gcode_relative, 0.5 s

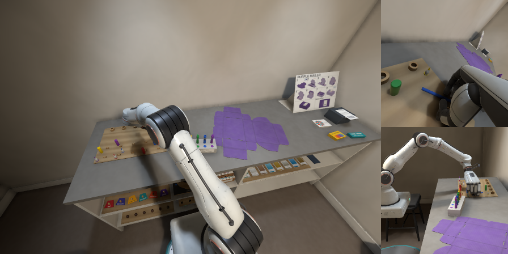R 695 183 804, 0 0 -100, 30 -95 0, 6, tips 25 47 155, 25 86 156, 9 62 105, -14 57 94, -30 55 84. Base. Camera 22 138 1519, 70 -17 -69, -24 -97 0

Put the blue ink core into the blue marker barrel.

G91 G1 X0.0 Y0.1 Z0.7 A0.0 B0.0 C0.0 S0.0
M100 (thumb) -0.9 5.2 0.0
M100 (index) 0.1 -8.1 -0.3
